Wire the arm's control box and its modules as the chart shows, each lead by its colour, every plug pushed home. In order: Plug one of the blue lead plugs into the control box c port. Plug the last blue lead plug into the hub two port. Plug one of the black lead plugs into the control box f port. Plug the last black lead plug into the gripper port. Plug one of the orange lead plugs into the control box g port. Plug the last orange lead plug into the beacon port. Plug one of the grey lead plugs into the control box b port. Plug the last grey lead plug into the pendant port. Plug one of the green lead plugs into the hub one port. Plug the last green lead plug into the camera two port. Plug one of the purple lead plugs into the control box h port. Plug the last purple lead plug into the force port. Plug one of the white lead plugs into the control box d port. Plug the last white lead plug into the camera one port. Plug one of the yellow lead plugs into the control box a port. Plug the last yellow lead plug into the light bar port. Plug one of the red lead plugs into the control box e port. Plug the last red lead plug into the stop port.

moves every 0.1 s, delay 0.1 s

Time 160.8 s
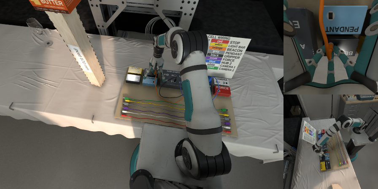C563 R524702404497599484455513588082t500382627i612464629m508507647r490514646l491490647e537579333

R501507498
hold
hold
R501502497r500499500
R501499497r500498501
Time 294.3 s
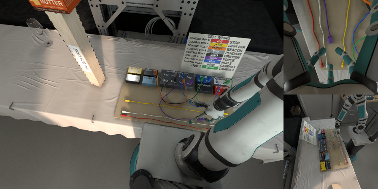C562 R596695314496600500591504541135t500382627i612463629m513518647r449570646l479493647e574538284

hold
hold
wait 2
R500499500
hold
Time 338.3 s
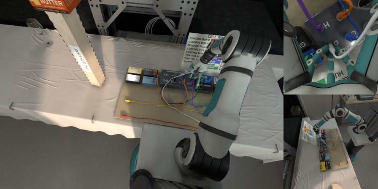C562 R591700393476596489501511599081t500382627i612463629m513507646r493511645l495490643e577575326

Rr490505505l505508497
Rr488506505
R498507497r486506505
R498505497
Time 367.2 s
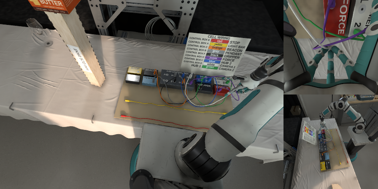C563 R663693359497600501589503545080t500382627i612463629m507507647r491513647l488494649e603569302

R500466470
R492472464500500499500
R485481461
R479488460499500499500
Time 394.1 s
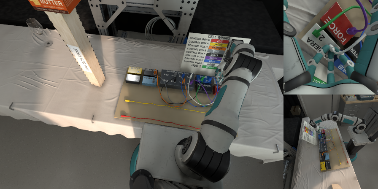C563 R644701384504593463404513524083t500382627i612463629m505512648r490514646l494491646e593601328

hold
R500503498
hold
Rm503504500r496505500l494498501
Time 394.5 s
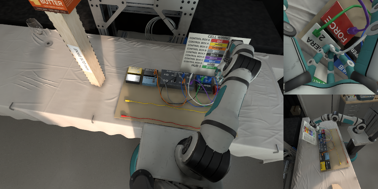C563 R644701384504593463404513524083t500382627i612463629m505512648r490514646l495491645e593601328

Rm504505500
Rm504505500r491512505l493499501
Rm504505500r491512505l494498500
Rm503504501l494498500
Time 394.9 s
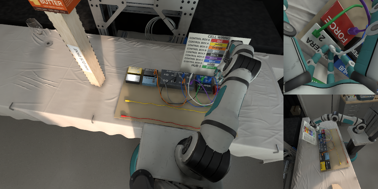C563 R644702384504593463404513524089t500382627i612463629m509517647r488517646l489489646e593601328

Rm501502501r490512505l494498500
Rr490511504l494498499
Rm500499500r489511504l496499500
hold
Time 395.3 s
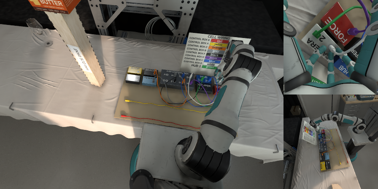C563 R644701384504593463404513524093t500382627i612463629m511519648r487519647l484487645e593601328

Rr488510504
Rr488510504
Rr488510504
Rr488510504
R499501499501500500500r488510504
R499498498505499500500
R499495497510498501500r488510504
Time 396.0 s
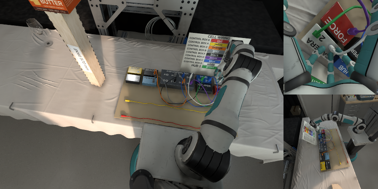C563 R644701384504593464404513524094t500382627i612463629m511519648r485521647l481487646e593598327

R499491496512498502500r489511504
R500490495513499502500r491513503
R501490495513499502500r493515502l499501500
R501491496513499502500m501500499r493515501l498504501
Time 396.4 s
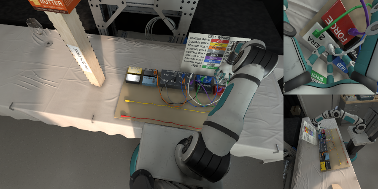C563 R644699383503598479403508523105t500382627i612463629m511519648r473532651l481487646e594586323

R500492496513500502500m502499499r492514500l498505501
R500493496512500501500m502500499r491514499
R500495497508500501500r491513498l499502500
Rr491513498l500501500
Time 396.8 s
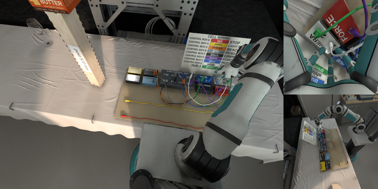C563 R644696382500600499403501523120t500382627i612463629m512518647r462551652l479492647e594574316

Rr491513497l500501500
Rr492511496
Rm497494500r494508496l506503500
hold
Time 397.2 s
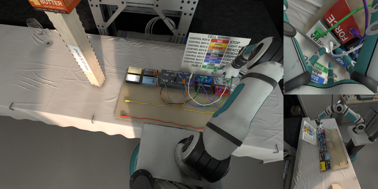C563 R644696382500600500403500523131t500382627i612463629m513518647r453565649l479493646e594574315

Rm496494500l506502500
Rm496495500r499501500l506502500
Rm496495499l506502499
Rm496495499l506502499
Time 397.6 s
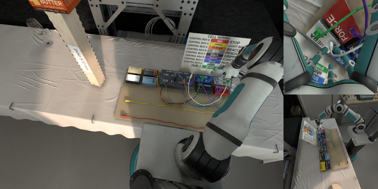C563 R644696382500600500403500523130t500382627i612463629m509512647r450569646l485495647e594574315

Rl505502499
Rm497496499l504501500
Rm496495499l506502499
Rl506502499
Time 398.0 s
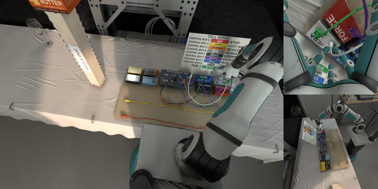C563 R644695382500600500403500523127t500382627i612463629m507508648r449569647l490497647e594574315

Rm495494497l507503498
Rm493493495l508504496
Rm491492493l509505494
Rm491494494l506505495
R499502499
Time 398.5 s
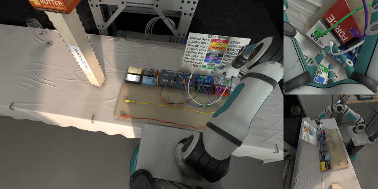C563 R644695382500600500403500523127t500382627i612463629m506507648r449569647l491496648e594574315

R499503499
R499505499
R499507499
R499509500m498499498l503503498
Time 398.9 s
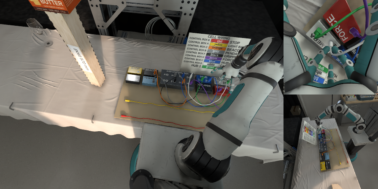C562 R645696383500600500403500523126t500382627i612463629m506507647r449569647l491496647e595574316

R498510500m497499498l504504498
R498508500m496498497l505505497
R498507500m493497497l505506497
R498507500m491497497l505508497
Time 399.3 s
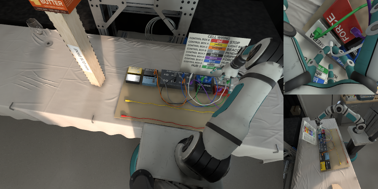C562 R644697384500600500403500523127t500382627i612463629m507507647r449569647l492496647e595575317

Rm489498497l505509497
R499504498
R499502498
R499502498
hold
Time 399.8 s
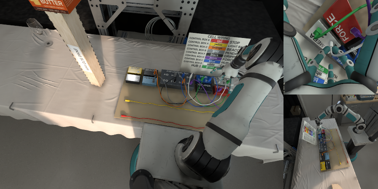C562 R644697383500600500403500523127t500382627i612463629m506508648r449569647l492497647e595575316

hold
Rm504505501l494498501
hold
Rm504505501l494498501
Rm504506500l493499500
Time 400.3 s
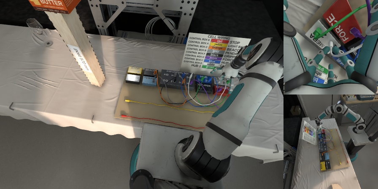C563 R644697383500600500403500523129t500382627i612463629m508511648r449569647l489496647e595575316

Rm504506500l493499500
Rm503504500l494498500
Rm502502500l496498500
Rm500501499
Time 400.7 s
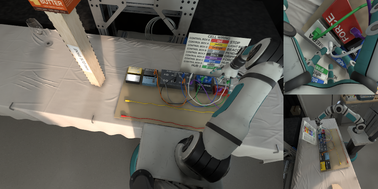C563 R644698383500600500403500523134t500382627i612463629m513517648r449569647l481494648e595575316

Rm500501499l499499499
hold
hold
R498485501
R497469502
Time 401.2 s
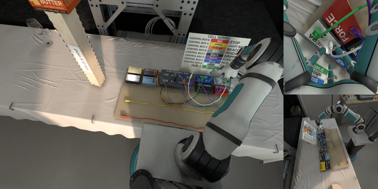C563 R644697383500600500403500523135t500382627i612463629m513518647r449569647l479493647e595575316

R493451503
R485444501500499500500
R468452496500496500500
R451469490499494500500
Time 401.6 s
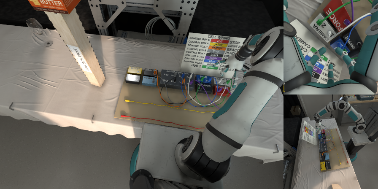C563 R637675383500600501402500521135t500382627i612463629m513518647r449569647l479493647e587561310

R440485487499493500500
R436494486499492500500
R435499485499492500500
R436499485499492501500
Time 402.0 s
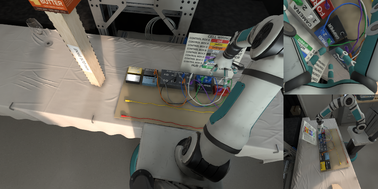C563 R614671379501600500401501511135t500382627i612463629m513518647r449569647l479493647e577551306

R436499484500492501500
R436499485500492500500
R436499485500492500500
R436499485499492501500
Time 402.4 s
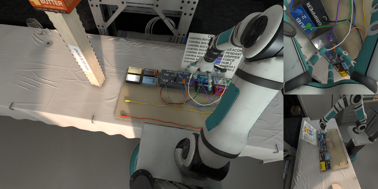C563 R583671372502600500400502498135t500382627i612463629m513518647r449569647l479493647e561542298

R436499484499492501500
R436499485500492501500
R436499485500492500500
R436499485500492500500
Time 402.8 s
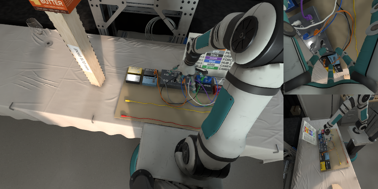C563 R559671367502600499401502487135t500382627i612463629m513518647r449569647l479493647e553538294

R436500485499492501500
R437499485499492501500
R437499485500492501500
R436499486500492501500
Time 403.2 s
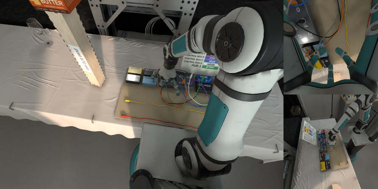C563 R528671360503600499403503474135t500382627i612463629m513518647r449569647l479493647e541536290

R436499486500492501500
R436499486500492501500
R436501485500492501500
R437506485499493501500
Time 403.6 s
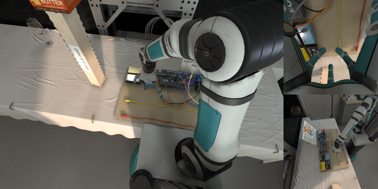C562 R504671355503600500407503464135t500382627i612463629m513518647r449569647l479493647e534537289

R442518487499493501500
R449532489500494501500
R460543491500495501500
R471547494500496501500
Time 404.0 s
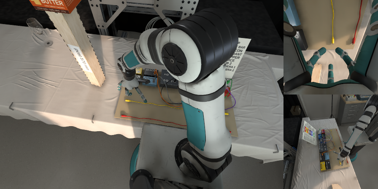C562 R481681349504600499411503455135t500382627i612463629m513518647r449569647l479493647e521542293

R482538496
R490524498500499501500
R496510499
hold
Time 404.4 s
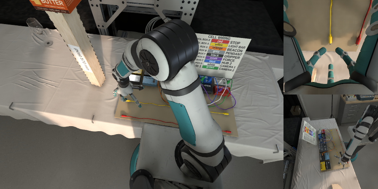C563 R474695348504600499412503452135t500382627i612463629m513518647r449569647l479493647e511551300

hold
hold
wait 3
R502499499
hold
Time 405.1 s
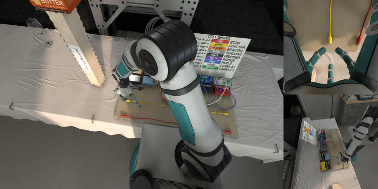C563 R474696348503600499412502452135t500382627i612463629m513518647r449569647l479493647e511552300

hold
hold
R500510500501500504500
R499522500502500507500
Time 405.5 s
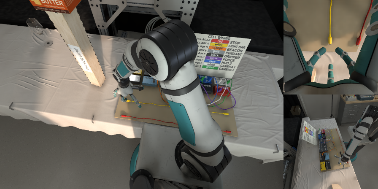C562 R474697348501600500412501453135t500382627i612463629m513518647r449569647l479493647e511552301

R500531500501500507500
R500532500501500505500
R501525500501500503500
R501515499
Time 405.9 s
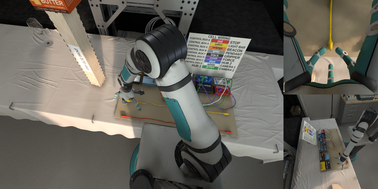C563 R473710348494600501412495452135t500382627i612463629m513518647r449569647l479493647e508559307

R501506499
hold
hold
Rm496494500r502497500l506502500
Rr510487504
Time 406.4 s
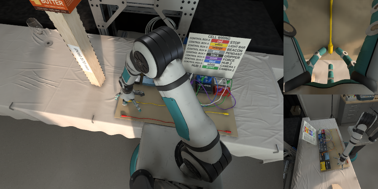C563 R473712348493600501412495452133t500382627i612463629m512517647r450569647l480493647e508560308

Rr510487504l506502500
Rm496494500r510487503l506502500
Rm496494499r509487501l506502499
Rm496494499r509487501l505502499
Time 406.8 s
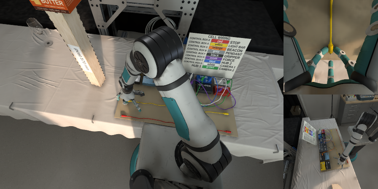C563 R473712348493600501412495452117t500382627i612463629m508511648r460555651l486495648e508560308

Rm496494499r509487500l507503499
Rm495493498r509488499
Rm493492495l508505497
Rr505493498l511506494
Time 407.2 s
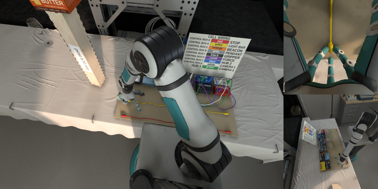C562 R473711349493600501412495452102t500382627i612463629m508509649r472538650l488495649e508560308

Rm494495496r504495498l511507493
Rm494497496r503496498l510508494
Rm493494495r503497498l511507493
Rm491490493l513506492
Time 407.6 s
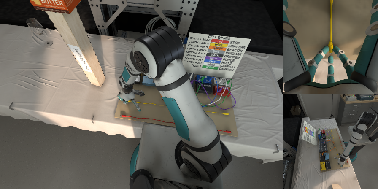C563 R473711349493600501412495452099t500382627i612463629m508510649r476533648l488496649e508560308

hold
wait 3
Rl512507493
hold
hold
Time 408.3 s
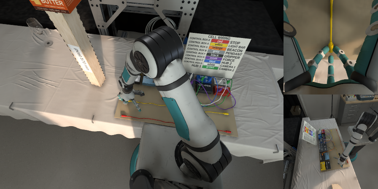C563 R473711349493600501412495452097t500382627i612463629m508510649r477532647l489495648e508560308

hold
R501487498
R498473498
R484461496
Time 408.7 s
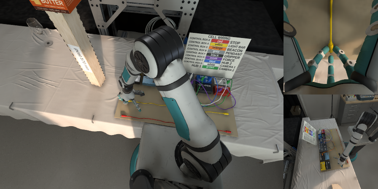C563 R473710348493600501412495452097t500382627i612463629m509509649r477532647l489495648e509559307

R471457495
R465460506500500499500
R468469522499501498500
R484483541499501496500
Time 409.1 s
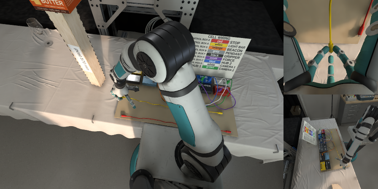C562 R461692350494600501412496453098t500382627i612463629m509509649r477532647l489495648e509552300

R501494554499501495500
R511500560499501496500
R513504560500501496500
R513514556500501497500
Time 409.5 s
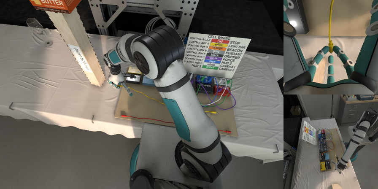C563 R461689369500600499411500454098t500382627i612463629m509509649r477532647l489495648e508560308

R512523549
R510524536
R506518522
R503512509
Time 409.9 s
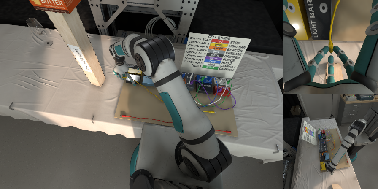C563 R466697390503600498411502455098t500382627i612463629m509509649r477532647l489495648e508575320

R501509502
R500507499
R499506499
R499505499
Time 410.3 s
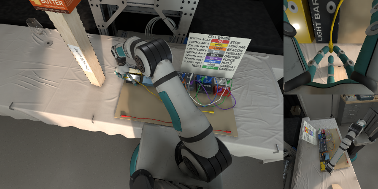C563 R466703393503600499411502455098t500382627i612463629m509509649r477532647l489496648e507580323

R500505499
R501505498
R501505498
R502503498
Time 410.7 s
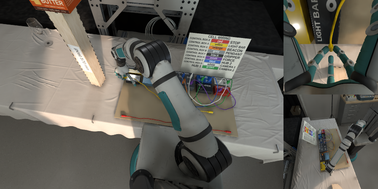C563 R465704393503600499411502455098t500382627i612463629m509509649r477532647l489496648e507581323

hold
hold
hold
Rr502497500
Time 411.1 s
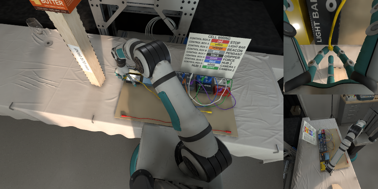C563 R466705393503600500411502455098t500382627i612463629m509509649r477532647l488497649e507582323

Rr503494502
Rr503494501
Rr504495501
Rr504495501
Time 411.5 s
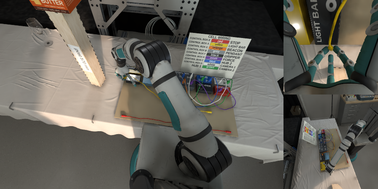C563 R466705393503600500411502455094t500382627i612463629m509509649r480527648l488497649e507582323

Rr504495501
Rr505493500
hold
hold
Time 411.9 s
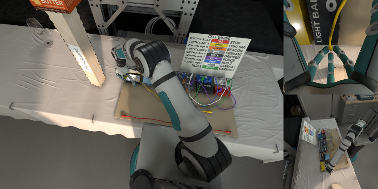C563 R466705393503600500411502455089t500382627i612463629m509509649r485521649l488497649e507582323

Rr505493498
hold
Rr503495498
R502500498500500499500r504494496
